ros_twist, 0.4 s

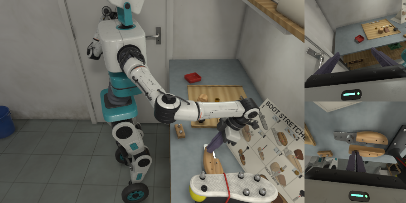R 308 -550 108, -38 16 -91, -38 -93 -1, 5. L 204 377 322, 74 -32 -59, -41 -91 -2, 128. Base. Camera -71 -1086 843, 19 78 -60, 97 -26 -4

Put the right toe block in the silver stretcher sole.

right_twist: {linear: {x: -0.026, y: -0.048, z: -0.062}, angular: {x: 0.00, y: 0.00, z: 0.08}}
right_gripper: {position: 0.000}
left_twist: {linear: {x: 0.000, y: 0.000, z: 0.000}, angular: {x: 0.00, y: 0.00, z: 0.00}}
left_gripper: {position: 0.128}
cmd_vel: {linear: {x: 0.000, y: 0.000}, angular: {z: 0.000}}
